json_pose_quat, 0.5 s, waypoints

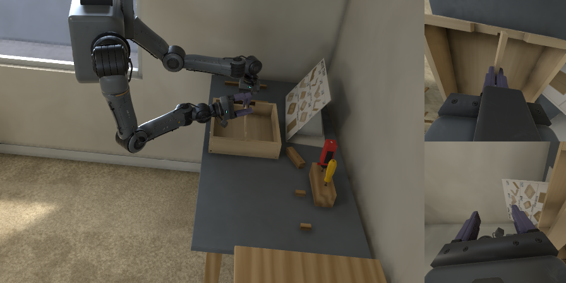R 603 -48 236, 98 0 21, 21 0 -98, 70. L 651 127 116, -2 -2 -100, 97 -25 -1, 7. Base. Camera 90 -1512 1192, 19 77 -61, 98 -18 8
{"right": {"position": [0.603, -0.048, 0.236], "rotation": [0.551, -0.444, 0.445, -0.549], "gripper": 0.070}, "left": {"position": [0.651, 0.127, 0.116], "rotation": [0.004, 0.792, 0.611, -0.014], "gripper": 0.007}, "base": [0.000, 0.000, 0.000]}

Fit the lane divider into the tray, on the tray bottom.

{"right": {"rotation": [0.551, -0.445, 0.445, -0.548]}, "left": {"position": [0.650, 0.124, 0.100], "rotation": [0.009, 0.789, 0.615, -0.019], "gripper": 0.001}}
